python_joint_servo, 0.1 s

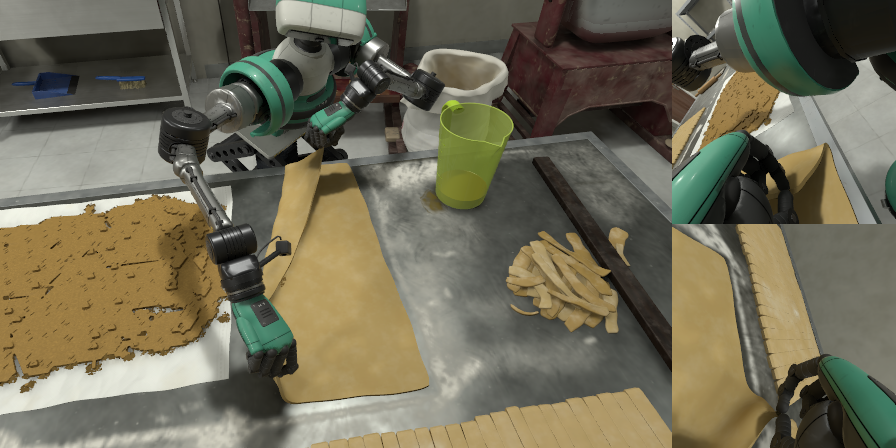R joints -12 109 22 56 103 -43 -22, 588 -731 74, 3 -38 -92, 99 -12 8, 0, tips 17 37 107, 22 51 108, 6 45 63, -11 43 56, -22 42 51. L joints 95 -1 -62 103 99 -81 -27, 305 -189 86, -6 -10 -99, 60 79 -12, 0, tips 18 -36 107, 19 -50 108, 6 -45 63, -10 -43 56, -22 -42 51. Torso joints 85. Camera 901 -980 783, -41 59 -70, 82 57 -1
right.servo_j([-0.206, 1.902, 0.378, 0.986, 1.801, -0.742, -0.379])
right.gripper.move(0.000)
right.move_thumb(0.017, 0.037, 0.107)
right.move_index(0.022, 0.051, 0.108)
right.move_middle(0.006, 0.045, 0.063)
right.move_ring(-0.011, 0.043, 0.056)
right.move_little(-0.022, 0.042, 0.051)
left.servo_j([1.652, -0.010, -1.082, 1.799, 1.729, -1.418, -0.467])
left.gripper.move(0.000)
left.move_thumb(0.018, -0.036, 0.107)
left.move_index(0.019, -0.050, 0.108)
left.move_middle(0.006, -0.045, 0.063)
left.move_ring(-0.010, -0.043, 0.056)
left.move_little(-0.022, -0.042, 0.051)
torso.move(0.085)

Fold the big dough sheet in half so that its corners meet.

right.servo_j([-0.242, 1.966, 0.416, 0.989, 1.817, -0.707, -0.388])
right.gripper.move(0.001)
right.move_thumb(0.018, 0.046, 0.103)
right.move_index(0.020, 0.044, 0.104)
right.move_ring(-0.011, 0.044, 0.055)
right.move_little(-0.021, 0.041, 0.051)
left.servo_j([1.688, -0.013, -1.038, 1.828, 1.766, -1.455, -0.427])
left.move_thumb(0.020, -0.053, 0.097)
left.move_index(0.022, -0.035, 0.097)
left.move_ring(-0.010, -0.044, 0.055)
left.move_little(-0.021, -0.041, 0.051)
